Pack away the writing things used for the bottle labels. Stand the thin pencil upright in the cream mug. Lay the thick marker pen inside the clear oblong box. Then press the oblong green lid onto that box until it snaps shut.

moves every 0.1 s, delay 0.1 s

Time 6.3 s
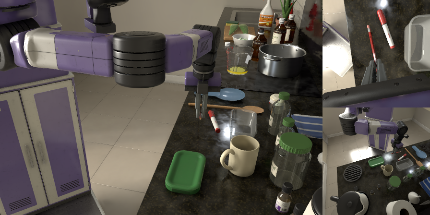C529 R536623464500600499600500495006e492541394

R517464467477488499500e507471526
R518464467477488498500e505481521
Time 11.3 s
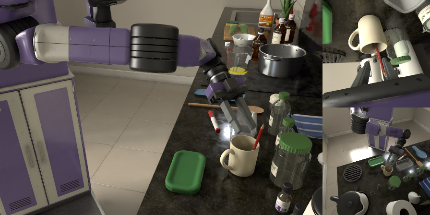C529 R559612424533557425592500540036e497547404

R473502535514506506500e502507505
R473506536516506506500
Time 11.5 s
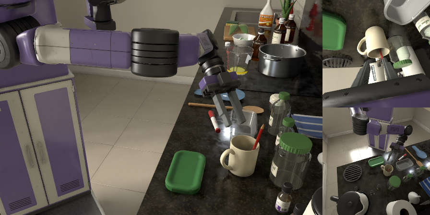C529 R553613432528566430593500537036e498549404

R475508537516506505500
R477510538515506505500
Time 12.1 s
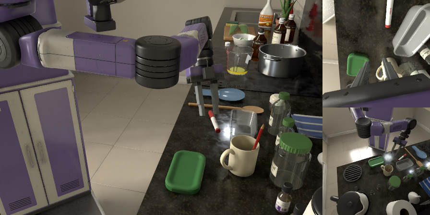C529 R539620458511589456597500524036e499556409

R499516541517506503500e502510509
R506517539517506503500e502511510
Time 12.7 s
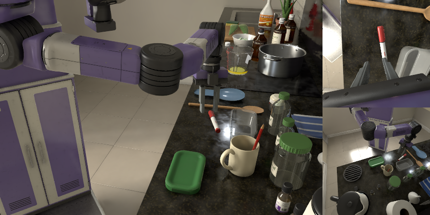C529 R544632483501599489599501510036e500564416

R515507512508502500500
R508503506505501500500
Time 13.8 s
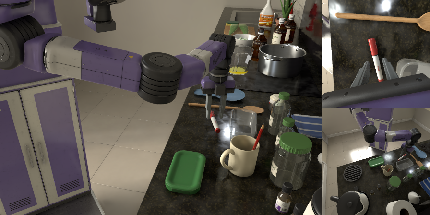C529 R550642488499600500600501507036e500571419

R499507500
R499503500
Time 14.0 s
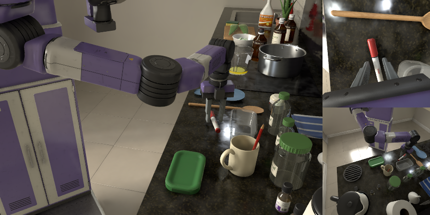C529 R550645488500600500600500507036e499573419

hold
hold
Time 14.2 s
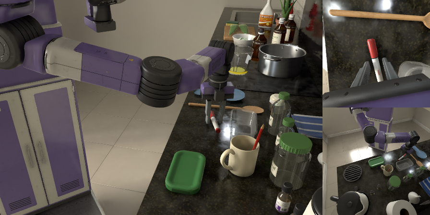C529 R550647488500600500600500507036e499574419

R499498500500500499464
hold
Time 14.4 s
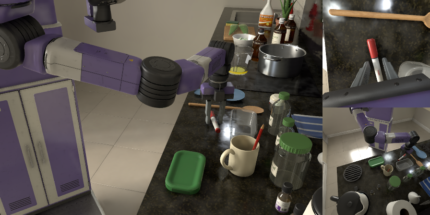C529 R550647488500600500600500507036e499574419

hold
hold
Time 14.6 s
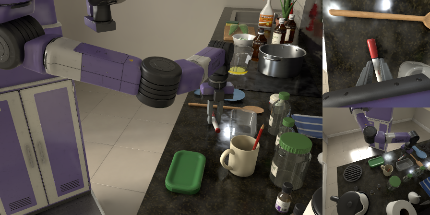C529 R550646488500600500600500507015e499574419

hold
hold
R499489499
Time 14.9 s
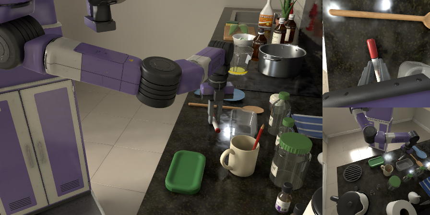C529 R550646488500600500600500507015e499574419

R499478497500502500500
R500468493500505500500
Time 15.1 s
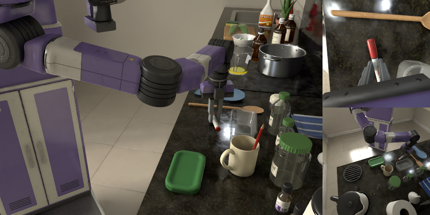C529 R550642487501600500600499506015e499571418

R502462487500508500500
R506464477500509501500
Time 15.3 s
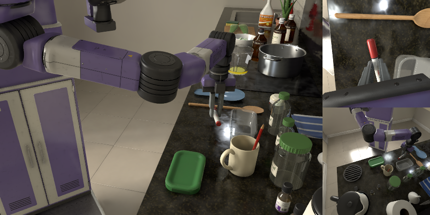C529 R551634484501600500600499500015e500567416

R509469469500509501500e498488484
R515479465500510500500
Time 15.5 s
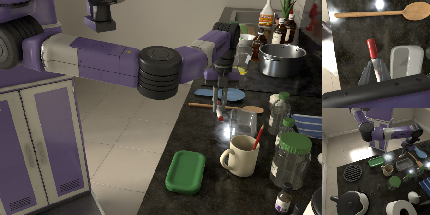C529 R553627478500600500600500493015e499564412

R522488466500510500500
R528495474499509500500
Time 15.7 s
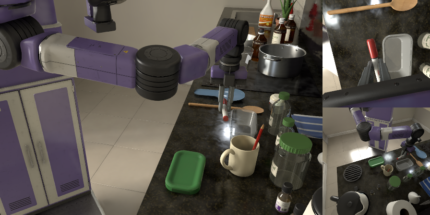C529 R557625472500600500599500486015e499563410

R531499486499508499500
R527499497499506499500
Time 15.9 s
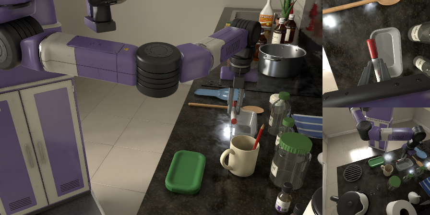C529 R564625467499600500598501480015e499562410

R520499503500505499500e505501522
R510499504e503505514
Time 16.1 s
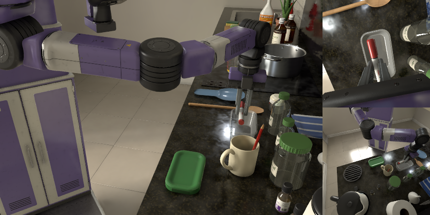C529 R569625467499600500597501475015e501561415

R502499502
hold
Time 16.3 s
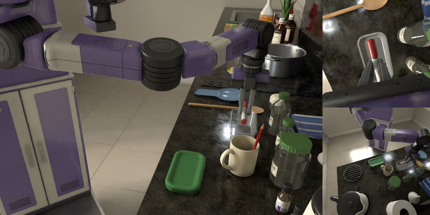C529 R571625467500600500597500474015e501562419

hold
R499508500
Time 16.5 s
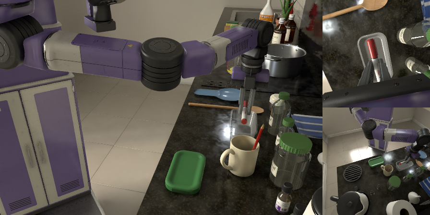C529 R571625468500600500597500474015e501562419

R499518500
R498524500
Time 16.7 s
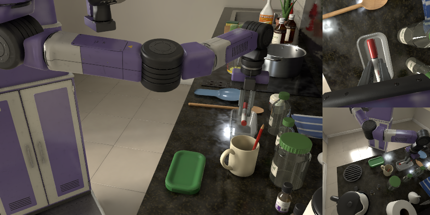C529 R571628468500600500597500474015e501563419

R499525500
R499523500
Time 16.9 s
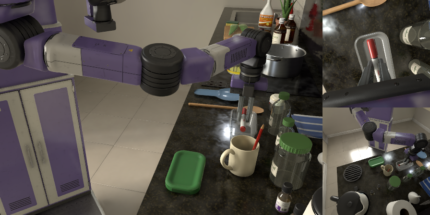C529 R571635468500600500597500474015e501567419

R499520500
R499515500
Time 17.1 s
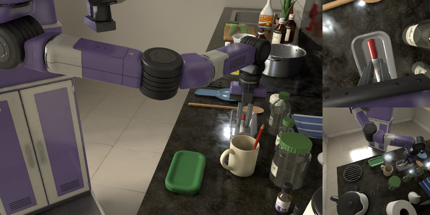C529 R571640468500600500597500474015e500569420

R499512500
R499508500
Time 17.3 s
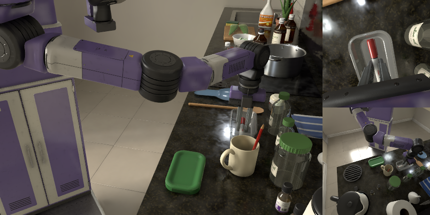C529 R571643468500600500597500474015e500570420

R499505500500500500511
hold
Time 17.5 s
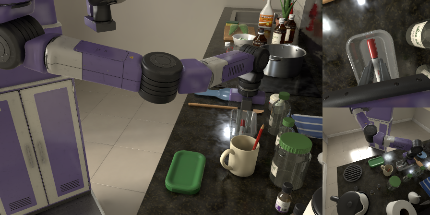C529 R571645468500600500597500474015e500572421

hold
hold
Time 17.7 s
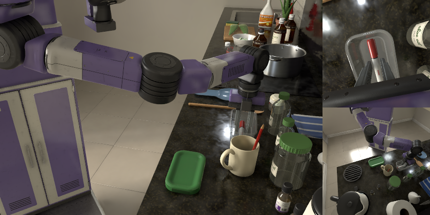C529 R571645468500600500597500474026e500572421

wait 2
R499487500
R498473500
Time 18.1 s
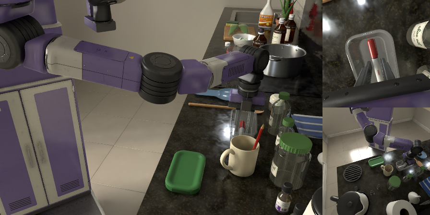C529 R571645468500600500597500474026e500572421

R497461499
R492456496500500500540
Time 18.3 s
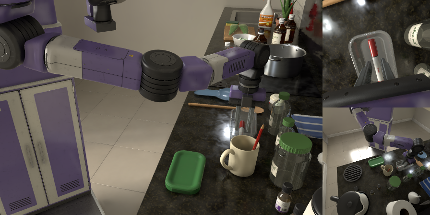C529 R571638468500600500597500474026e500567419

R477462489500500500540
R463475481500500500540
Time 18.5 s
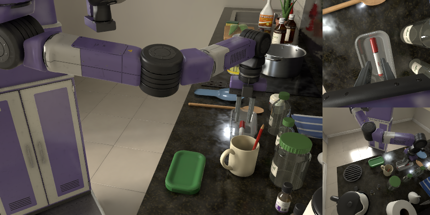C529 R569628466501600500597499474026e499563412

R456488476500500500540e482509452
R453497474500500501540e479512454
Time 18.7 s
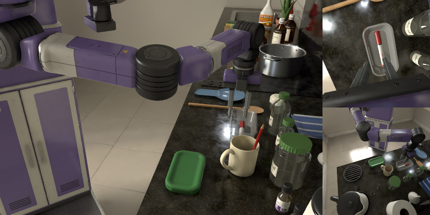C529 R562624463501600500597499474048e498563406

R453503472500500501540e476513456
R455506471500500501523e474510458
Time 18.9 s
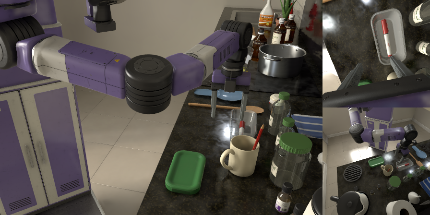C529 R552624457501600500597499474087e493566396

R457508469e472500458
R458510467e470497459
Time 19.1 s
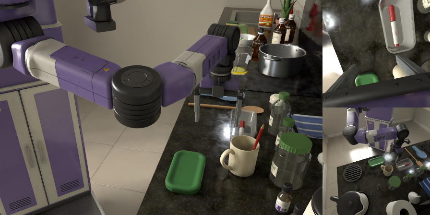C529 R543625450501600500597498474110e487568386

R460512465e467504462
R463513463e464510465
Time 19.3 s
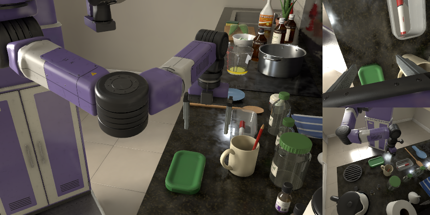C529 R534627443501600500597499474110e480567376

R470512462e464509469
R477512463e466508474
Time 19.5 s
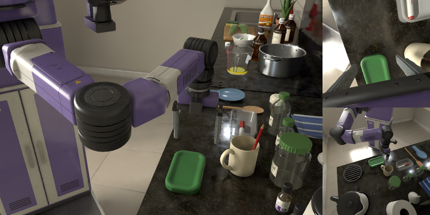C529 R526630434501600500597499474110e472569368

R486510469e474506482
R493507476e483503489
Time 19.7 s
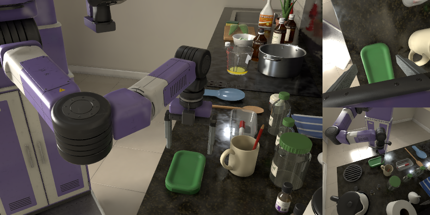C529 R520634424501600500597499474110e462572360

R498502487e491501494
R499499496e498501499
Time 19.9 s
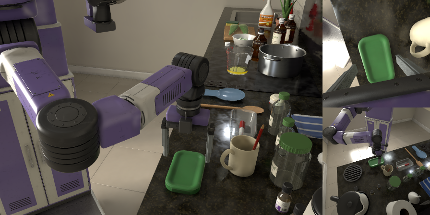C529 R519635420500600500597500474110e460572359

hold
R499499500
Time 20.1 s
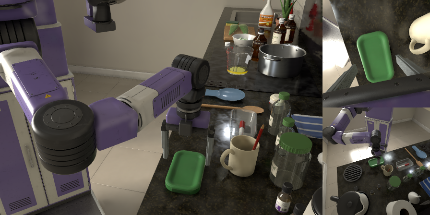C529 R519635419500600500597500474110e460572359

R500501500
R500509500
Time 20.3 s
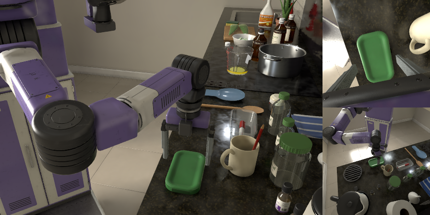C529 R519635419500600500597500474110e459572358

R499518499
R499520499
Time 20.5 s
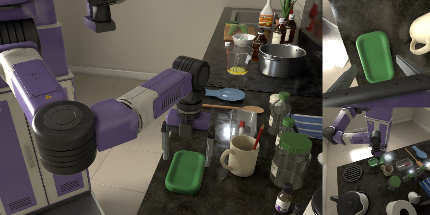C529 R519639419500600500597500474110e459575359

R499517500
R499512500
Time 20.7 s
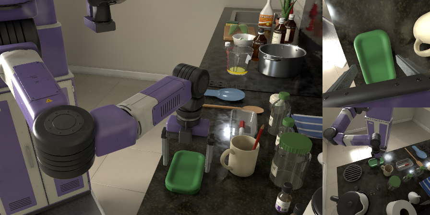C529 R519642419500600500597500474110e459576359

R499507501
R500503501
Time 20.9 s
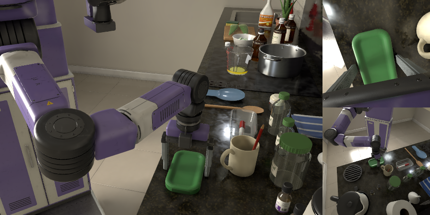C529 R519646419500600500597500474110e458578359

R500500500
hold
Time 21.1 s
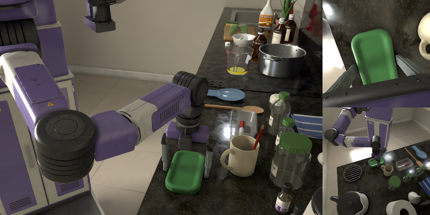C529 R519647419500600500597500474110e458578359

R499498500500500500472
hold
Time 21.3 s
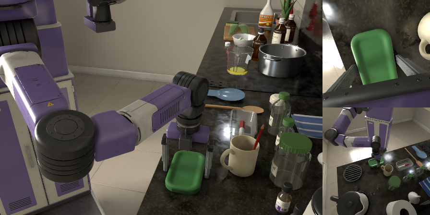C529 R519647419500600500597500474110e458578359

hold
hold
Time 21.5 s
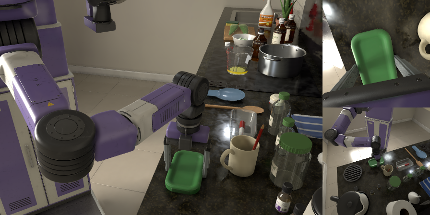C529 R519646419500600500597500474097e458578359

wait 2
R500487502
R501475506501500500500
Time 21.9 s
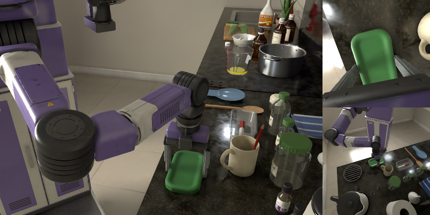C529 R519646419500600500597500474097e459577359

R503466517503500499500
R507463528504500499500
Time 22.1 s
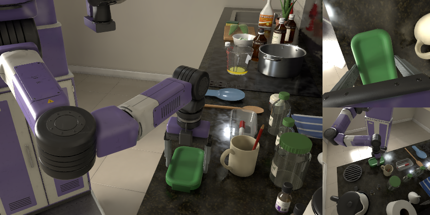C529 R520641420500600500597500474097e460575359

R511467538505500499500e524493516
R516474544505500499500
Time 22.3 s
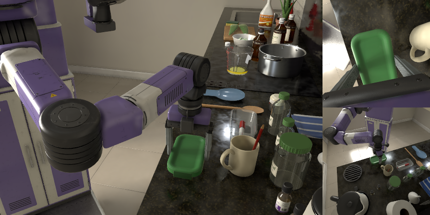C529 R521633426501600503597500474097e463572361

R519480546505500498500
R523485546505500498500
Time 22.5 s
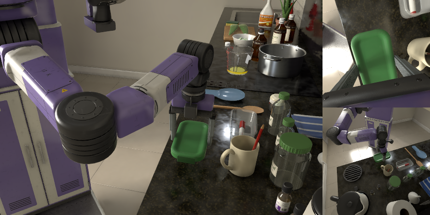C529 R525628436502600507597500474097e470571366

R527489545505500498500
R532493542505500498500
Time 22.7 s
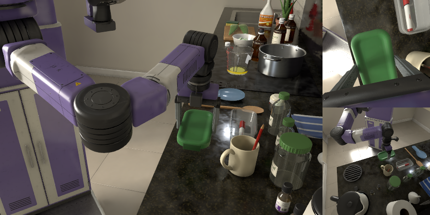C529 R530624446503599511597500474097e476570372

R539495534506500498500
R544497525506500498500
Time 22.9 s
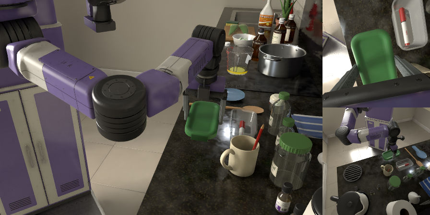C529 R537623456503599514597500474097e483569379

R546498512505500497500
R544498500504500497500
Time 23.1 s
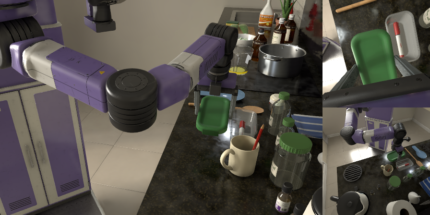C529 R549623463504598520597501475097e489568389

R535498493503500498500
R525499490502500498500e503503507
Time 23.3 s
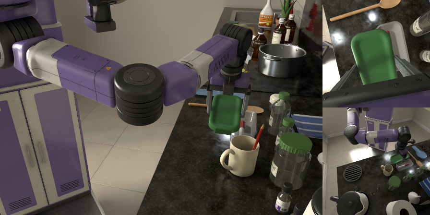C529 R559622462505597523597501475097e491567392

R513499492
hold
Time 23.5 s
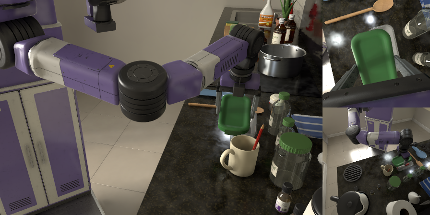C529 R563623461506597524597500475097e492568393

hold
hold
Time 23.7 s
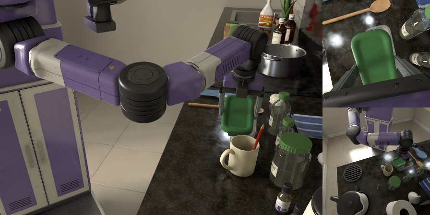C529 R564623460507597524597500475097e492568393

hold
hold
R507500505501500500500
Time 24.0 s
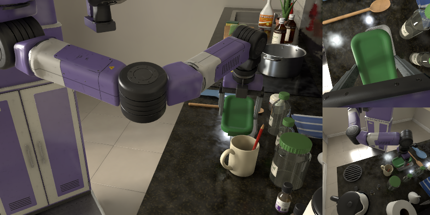C529 R564623460507597524597500475097e491568393

R514502510
R514505511
